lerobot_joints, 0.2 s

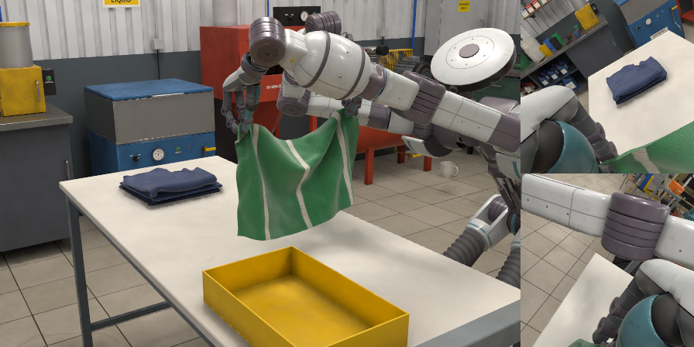R joints 139 44 -59 107 122 -91 -14, 583 -83 363, -2 -4 -100, 1 100 -4, 0, tips 21 42 155, 32 61 154, 5 60 154. L joints 148 -7 -76 9 118 -93 -58, 945 -93 360, 0 -6 -100, -13 99 -6, 0, tips 21 -48 153, 32 -63 155, 6 -63 154. Torso joints 241. Base. Camera 1682 1132 658, -52 -81 -29, -84 55 -1
{"right_j1.pos": 138.6, "right_j2.pos": 44.1, "right_j3.pos": -58.6, "right_j4.pos": 107.1, "right_j5.pos": 122.1, "right_j6.pos": -90.6, "right_j7.pos": -13.9, "right_grip.pos": 0, "right_thumb_x.pos": 21.0, "right_thumb_y.pos": 41.9, "right_thumb_z.pos": 154.8, "right_index_x.pos": 31.5, "right_index_y.pos": 60.7, "right_index_z.pos": 154.3, "right_middle_x.pos": 5.2, "right_middle_y.pos": 60.0, "right_middle_z.pos": 154.5, "left_j1.pos": 148.2, "left_j2.pos": -7.0, "left_j3.pos": -76.2, "left_j4.pos": 8.6, "left_j5.pos": 118.4, "left_j6.pos": -92.5, "left_j7.pos": -58.2, "left_grip.pos": 0, "left_thumb_x.pos": 20.5, "left_thumb_y.pos": -47.8, "left_thumb_z.pos": 153.5, "left_index_x.pos": 32.0, "left_index_y.pos": -63.3, "left_index_z.pos": 155.2, "left_middle_x.pos": 6.1, "left_middle_y.pos": -62.7, "left_middle_z.pos": 153.7, "t1.pos": 241.2, "forward.pos": 0.0, "left.pos": 0.0, "turn_left.pos": 0.0}

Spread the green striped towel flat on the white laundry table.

{"right_j1.pos": 138.6, "right_j2.pos": 44.2, "right_j3.pos": -58.6, "right_j4.pos": 107.2, "right_j5.pos": 122.2, "right_j6.pos": -90.5, "right_j7.pos": -14.0, "right_grip.pos": 0, "right_thumb_x.pos": 25.1, "right_thumb_y.pos": 77.5, "right_thumb_z.pos": 141.0, "right_index_x.pos": 28.1, "right_index_y.pos": 41.6, "right_index_z.pos": 145.9, "right_middle_x.pos": 6.6, "right_middle_y.pos": 50.8, "right_middle_z.pos": 149.4, "left_j1.pos": 148.3, "left_j2.pos": -7.5, "left_j3.pos": -76.3, "left_j4.pos": 7.7, "left_j5.pos": 118.4, "left_j6.pos": -92.8, "left_j7.pos": -58.5, "left_grip.pos": 0, "left_thumb_x.pos": 25.0, "left_thumb_y.pos": -77.3, "left_thumb_z.pos": 141.1, "left_index_x.pos": 28.1, "left_index_y.pos": -41.8, "left_index_z.pos": 145.6, "left_middle_x.pos": 6.7, "left_middle_y.pos": -55.4, "left_middle_z.pos": 149.7, "t1.pos": 241.2, "forward.pos": 7.0, "left.pos": -27.3, "turn_left.pos": 0.0}
